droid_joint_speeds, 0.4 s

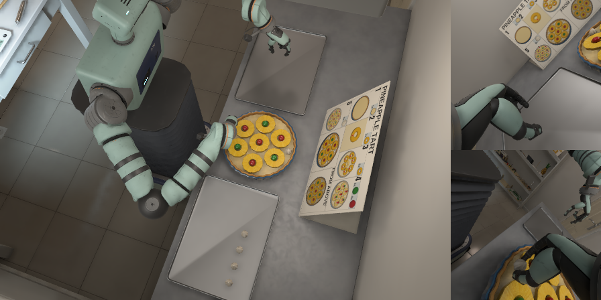R joints 60 55 -52 118 105 -72 -3, 416 -76 55, 0 0 -100, 0 100 0, 11, tips 12 22 104, 13 55 105, 5 37 59. L joints 95 85 -86 128 77 -72 96, 504 242 135, 0 0 -100, -100 0 0, 24, tips 13 -14 105, 13 -65 106, 5 -37 62. Torso joints 180. Base. Camera 694 -605 1293, -20 34 -92, 94 32 -9

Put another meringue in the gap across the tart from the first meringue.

[-0.08, -0.05, -0.03, -0.05, -0.10, 0.05, -0.07, 1.00, 0.000, 0.000, 0.000, 0.000, 0.000, 0.000, 0.000, 0.000, 0.000, 0.00, 0.00, 0.00, 0.00, 0.00, 0.00, 0.00, 0.71, 0.000, 0.000, 0.000, 0.000, 0.000, 0.000, 0.000, 0.000, 0.000, 0.000, 0.000, 0.000, 0.000]
